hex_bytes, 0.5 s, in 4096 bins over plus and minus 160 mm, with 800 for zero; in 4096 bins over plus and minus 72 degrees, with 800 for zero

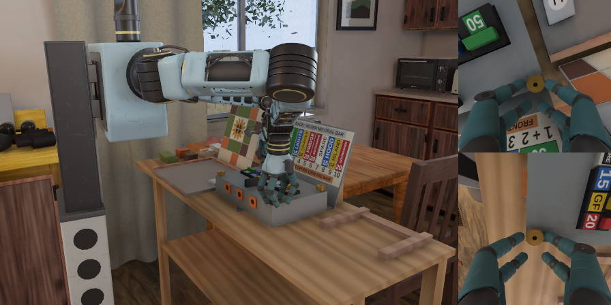R 127 417 1033, 0 100 0, 82 0 57, 29, tips 18 -23 131, 19 23 131, -19 19 130, -19 -19 129. L 138 416 1392, 0 100 0, -18 0 98, 28, tips 19 22 130, 19 -22 130, -19 -11 127, -19 12 127. Base. Camera 497, 0 26 96, 100 2 0

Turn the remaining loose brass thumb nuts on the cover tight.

800800800800800800B9480080080080080080080080C8088007ED80A800800800800800800B9D7FD80D8088007E98058007B381780084681A800800800
